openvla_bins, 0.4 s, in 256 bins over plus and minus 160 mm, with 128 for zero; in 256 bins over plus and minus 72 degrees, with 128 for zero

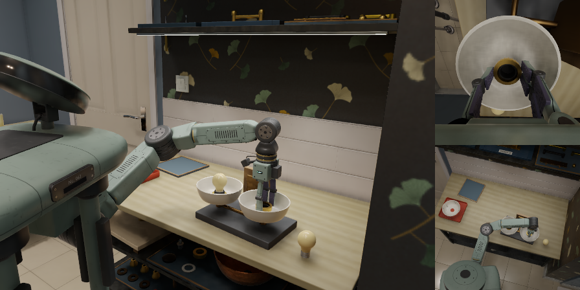R 151 189 1105, -1 96 29, 55 -23 80, 52. Base. Camera 1455, 1 -96 -29

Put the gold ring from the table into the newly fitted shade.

128 135 130 128 128 128 105 128 128 128
